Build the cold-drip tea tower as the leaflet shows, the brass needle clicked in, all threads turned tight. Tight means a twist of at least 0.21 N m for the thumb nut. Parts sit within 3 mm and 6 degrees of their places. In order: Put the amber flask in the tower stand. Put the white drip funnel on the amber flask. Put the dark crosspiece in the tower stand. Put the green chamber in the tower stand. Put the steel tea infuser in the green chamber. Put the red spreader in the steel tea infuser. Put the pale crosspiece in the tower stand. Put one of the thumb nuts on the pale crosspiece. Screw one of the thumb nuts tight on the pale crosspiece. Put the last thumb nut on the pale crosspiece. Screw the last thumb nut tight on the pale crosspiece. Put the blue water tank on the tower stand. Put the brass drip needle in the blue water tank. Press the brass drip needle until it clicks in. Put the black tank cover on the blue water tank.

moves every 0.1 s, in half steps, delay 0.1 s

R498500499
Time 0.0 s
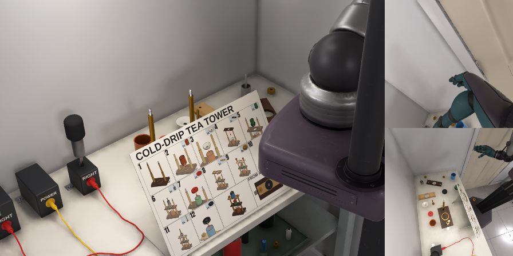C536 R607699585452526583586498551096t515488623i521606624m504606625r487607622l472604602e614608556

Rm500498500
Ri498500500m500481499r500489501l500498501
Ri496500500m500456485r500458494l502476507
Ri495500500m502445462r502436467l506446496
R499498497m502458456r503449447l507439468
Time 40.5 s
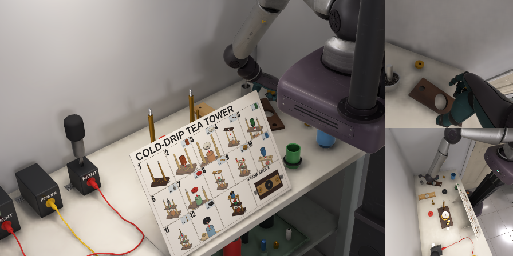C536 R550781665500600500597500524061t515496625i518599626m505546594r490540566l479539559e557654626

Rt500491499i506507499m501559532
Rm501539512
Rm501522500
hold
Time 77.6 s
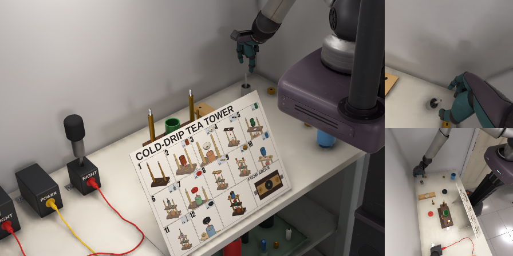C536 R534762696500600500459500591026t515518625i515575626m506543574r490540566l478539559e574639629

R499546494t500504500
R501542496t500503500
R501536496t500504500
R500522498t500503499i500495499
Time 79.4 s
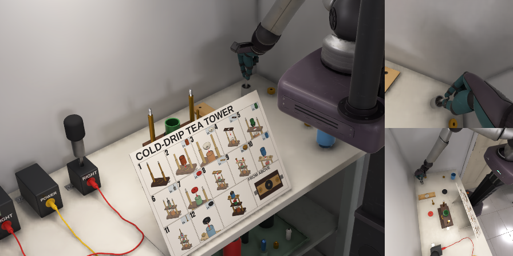C536 R534771696500600500459500591000t515535625i516555626m506543574r490540566l478539559e575647629

Rt501507497i501493497m500500497r500500497l501500497
Rt501509498i501492498
Rt501508498m500500497r500500497l500500497
Rm500500497r500500497l500500498
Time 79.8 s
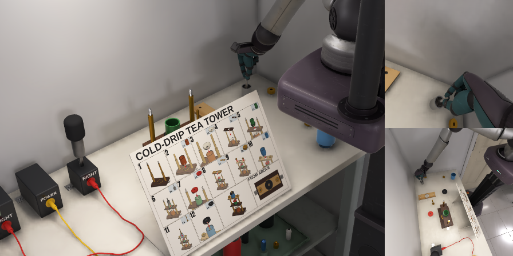C536 R534772696500600500459500591000t515536625i516554626m506543571r490540563l479539556e575647629

Ri501491497m500500497l501501498
Rm500500497r500501497l501501498
Rm500500497
Rl500501498
hold
Rm500501498r499501498
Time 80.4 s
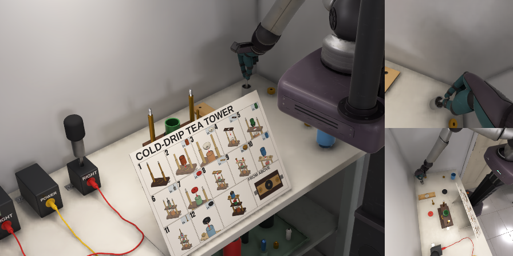C536 R534772696500600500459500591000t515536625i516554626m506544565r490541558l479541553e575647629

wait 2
R500482498
R499466496
R492454486
R484450475
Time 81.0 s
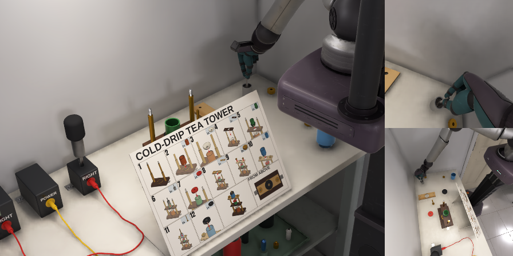C536 R534769696500600500459500591000t515536625i516554626m506544564r490541558l479541552e575643629

R469450456
R456448439
R443446421e476428487
R436442407e470428484
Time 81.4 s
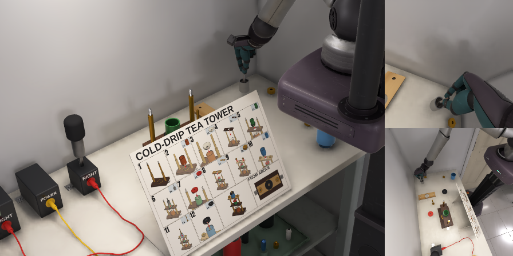C536 R529761689500600500459500591000t515536625i516554626m506544564r490541558l479541552e572633628

R428442395502500500500e463430481
R424442391
R423442388
R423442388t502508497i501492497r500501500
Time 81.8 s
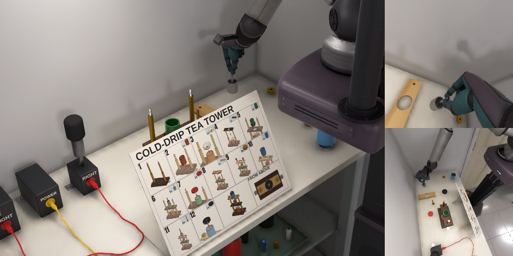C536 R518752674499600501459499591000t515536625i516554626m506544564r490541558l479541552e566622625

R423444388500500502500
R423444388e442444463
R423446388e442448461
R423444388
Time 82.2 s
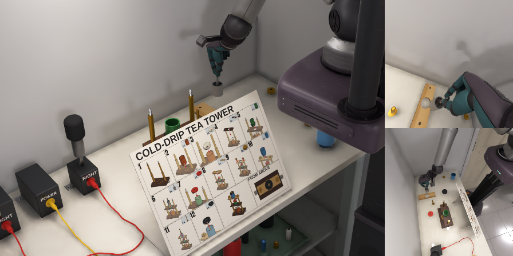C536 R505743656498600501459498591000t516536624i516554626m506544564r490542558l479541552e557612619

R423446388
R423444386502500500500
R425446387e441456446
R427446387
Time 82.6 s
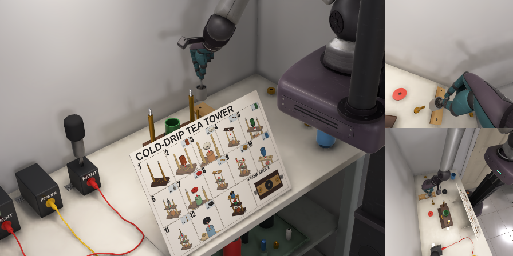C536 R491734637498600502459497591000t516536624i516554626m506544564r490542558l479541552e546604611

R429446385
R434446384
R441448379
R453452380e463470446
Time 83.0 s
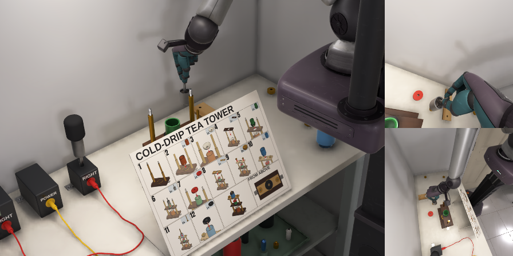C536 R481727621498600502459497591000t516536624i516554626m506544564r490542558l479541552e538598601

R468458386
R484468399
R493480417
R498494435
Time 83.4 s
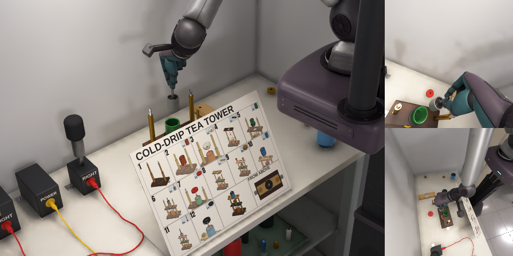C536 R476720603498600502459497591000t516536624i516554626m506544564r490542558l479541552e534595595

R502510458
R502522476
R504522489
R503514496
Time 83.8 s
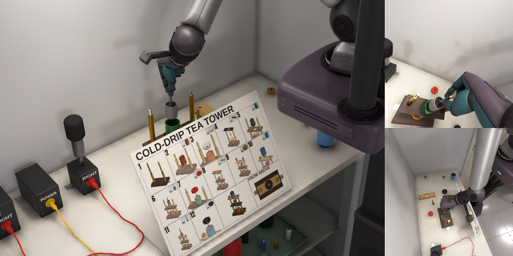C536 R475722596498600502459497591000t516536624i516554626m506544564r490542558l479541552e531596593

hold
hold
R504500501
hold
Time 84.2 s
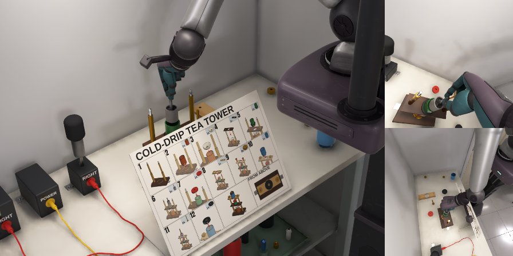C536 R475723596498600502459497591000t516536624i516554626m506544564r490542558l479541552e530597593

hold
hold
hold
R506498501
hold
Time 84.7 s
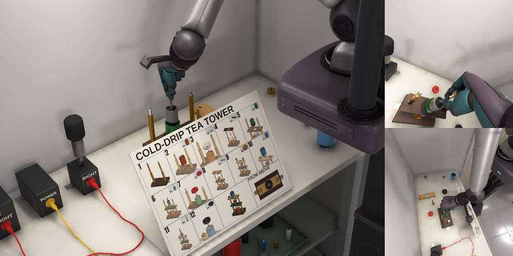C536 R475724596498600502459498591000t516536624i516554626m506544564r490542558l479541552e530597594

R506498503
hold
hold
hold
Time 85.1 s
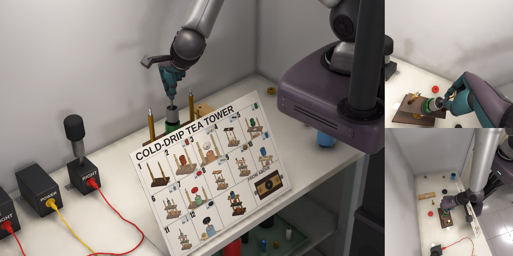C536 R476724597498600502459498591000t516536624i516554626m506544564r490542558l479541552e531597594

hold
R502504498502500500500
R500508498506500503500
R500512498
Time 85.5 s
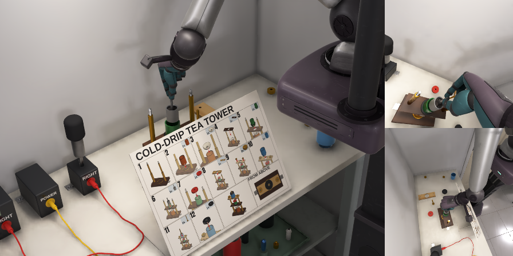C536 R476724597498600503459497591000t516536624i516554626m506544564r490542558l479541552e530598594

R500512498
R502510500
R502510500
R502510500
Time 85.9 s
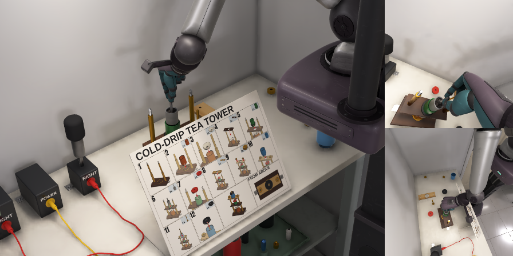C536 R475726597497600504459495591000t516536624i516554626m506544564r490542558l479541552e528600594

R502512498
hold
hold
hold
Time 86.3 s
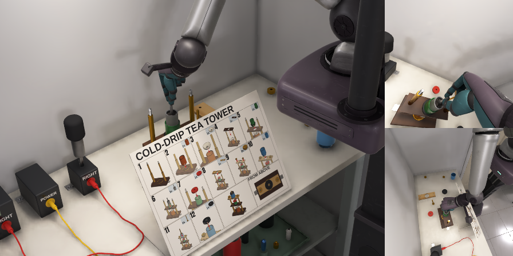C536 R475728596497600504459495591000t516536624i516554626m506544564r490542558l479541552e527601594

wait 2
R504516501
R504534501
R504554501
R504564501
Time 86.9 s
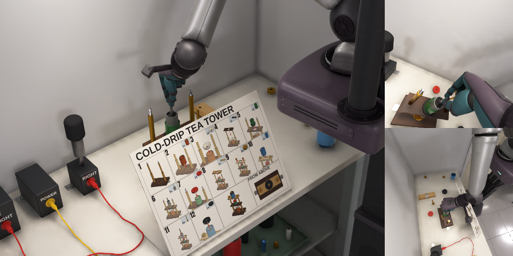C536 R475731596497600504459495591000t516536624i516554626m506544564r490542558l479541552e525605595

R504560501
R504548501e481548513
R504530501e490532510
hold
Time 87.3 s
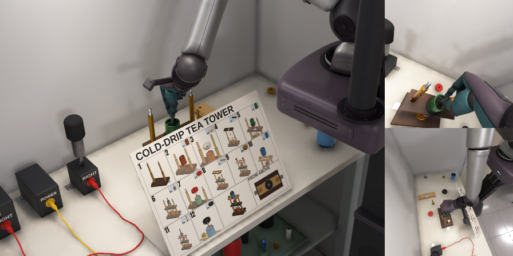C536 R475740597497600504459495591000t516536624i516554626m506544564r490542558l479541552e522612597

hold
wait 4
Rt500504499i500496499
Rt500501500i500500501
Rt500498500i500502500
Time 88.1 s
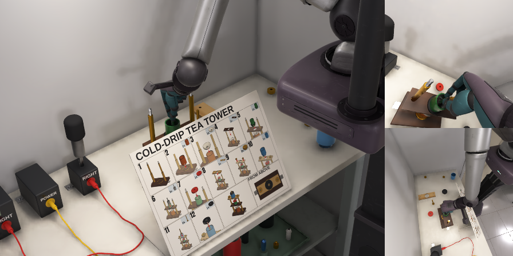C536 R475741597497600504459495591000t516536624i516554626m506544564r490542558l479541552e522613597

Rt500496500i500504499
Rt500490500i498515500m500500503r500500502l500500502
Rt500490500i498515499m500499506r500499505l500499504
Rt500495500i499508499r500500504
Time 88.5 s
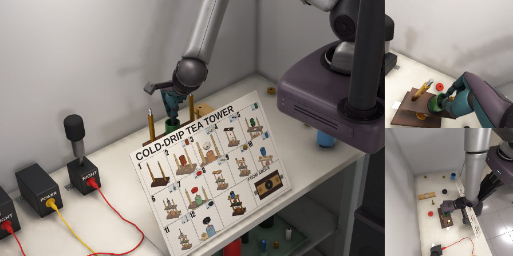C536 R475741597497600504459495591009t516529624i515562626m506544566r490542559l478541553e522613597

Rt500501500i500500499m500501504r500500503l500500503
Rm500500502r500500502l500500502
Rm500500502r500500502
R502490500i500499500m500500502r500500502l500500501
R502478500m500500502l500500501
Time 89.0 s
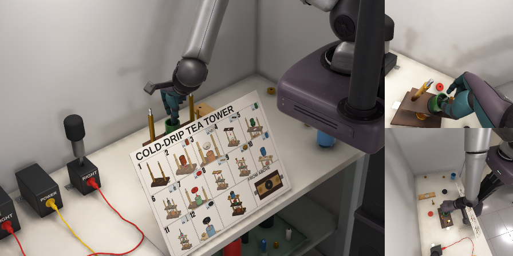C536 R475741597497600504459495591012t516528624i515566625m506544571r490541564l478540558e522613597

R502462498m500500502r500499501
R504452499r500499501
R504454499m500500501l501499501
R504468501
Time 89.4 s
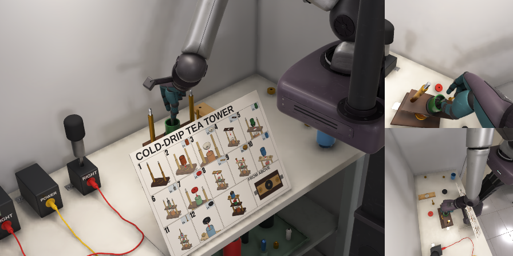C536 R475735597497600504459495591012t516528624i515566625m507543574r490541565l478540559e524607596

R502482500r500500501
hold
hold
hold
